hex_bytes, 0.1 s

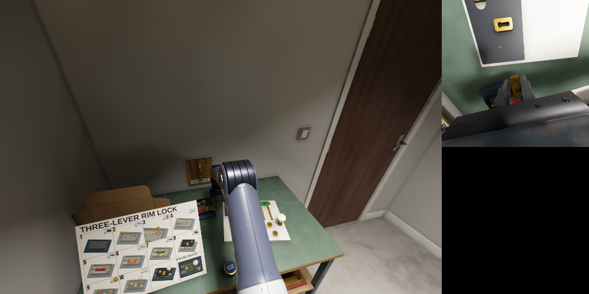R -11 702 640, 1 100 -1, 20 -1 -98, 23. Base. Camera 776, 0 47 88, 100 0 0

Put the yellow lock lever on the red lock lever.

6F77AC8067FD8067CDE55800800800
